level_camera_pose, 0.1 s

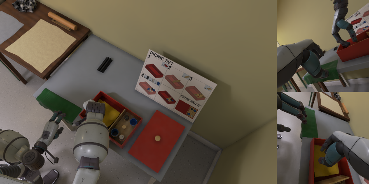R -239 1207 442, 9 98 -15, -45 18 88, 27, tips 22 35 153, 30 81 155, 6 82 155. L -418 1209 407, 16 74 65, -17 67 -72, 67, tips 21 -15 153, 30 -102 155, 6 -102 154. Base. Camera 1287, 1 90 45, 100 -1 0
R440802360509598485455518588027t500500500i500500500m500500500 L395802352516574565483567428067t500500500i500500500m500500500 B500500500

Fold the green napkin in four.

R440799361509598485455518588027m500501500 L395802352516574565483567427067t500501500
